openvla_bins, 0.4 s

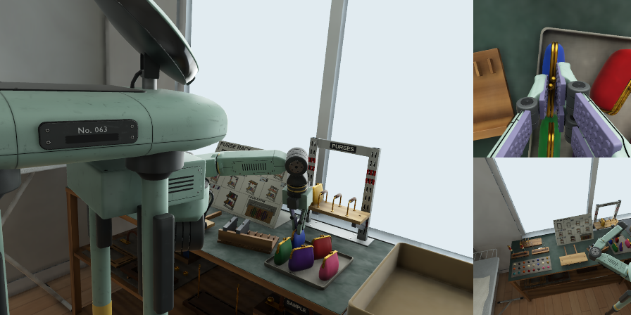R 205 229 1206, 9 88 46, 85 17 -50, 8. Base. Camera 1354, 6 -97 -23

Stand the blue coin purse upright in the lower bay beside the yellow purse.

137 86 123 128 130 129 12 128 128 128
